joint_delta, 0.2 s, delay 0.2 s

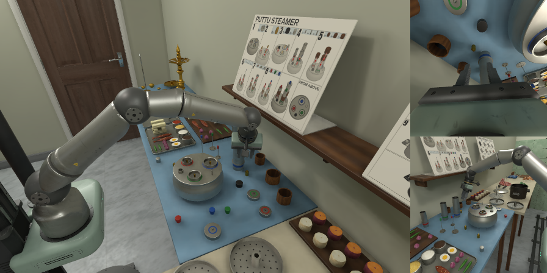R joints 13 47 9 66 15 61 -74, 721 -20 968, 18 32 -93, -87 49 1, 38. Torso joints 493. Base. Camera 320 -647 1510, 30 80 -52, 93 -37 -4

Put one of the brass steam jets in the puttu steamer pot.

R520602539427502503395500 B500500500
